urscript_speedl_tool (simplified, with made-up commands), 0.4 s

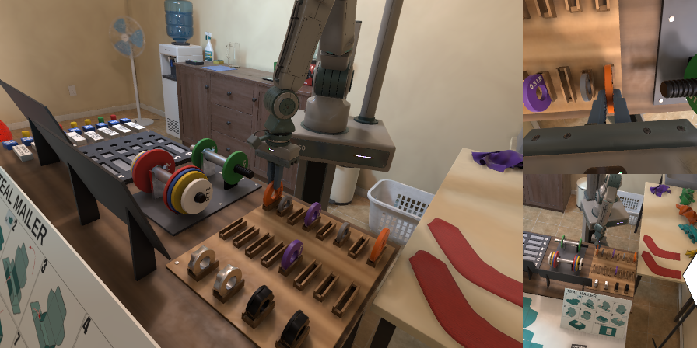R 62 395 701, 1 100 1, -77 1 64, 10. Base. Camera 471, 3 47 88, 100 -7 0

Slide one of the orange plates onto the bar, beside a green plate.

speedl(in_tool([-0.003, 0.024, -0.175, 0.00, 0.00, 0.00]), a=5)
rq_move(255)
set_base([0.000, 0.000, 0.000])
